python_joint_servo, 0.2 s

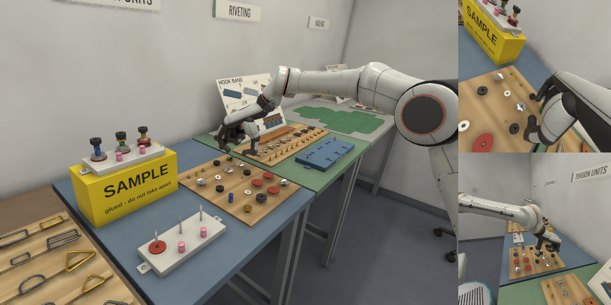R joints 40 32 67 11 67 -72, 673 -378 62, -1 1 -100, 100 4 -1, 24, tips 24 35 155, 24 99 157, 9 62 105, -14 57 94, -30 56 85. Torso joints 334. Camera 369 363 441, 37 -83 -42, -90 -43 5
arm.servo_j([0.703, 0.551, 1.170, 0.199, 1.163, -1.252])
arm.gripper.move(0.024)
arm.move_thumb(0.024, 0.035, 0.155)
arm.move_index(0.024, 0.099, 0.157)
arm.move_middle(0.009, 0.062, 0.105)
arm.move_ring(-0.014, 0.057, 0.094)
arm.move_little(-0.030, 0.056, 0.085)
torso.move(0.334)

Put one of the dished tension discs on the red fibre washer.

arm.servo_j([0.743, 0.628, 1.083, 0.205, 1.189, -1.309])
arm.move_thumb(0.023, 0.035, 0.155)
arm.move_index(0.024, 0.098, 0.157)
arm.move_ring(-0.014, 0.057, 0.093)
arm.move_little(-0.030, 0.056, 0.084)
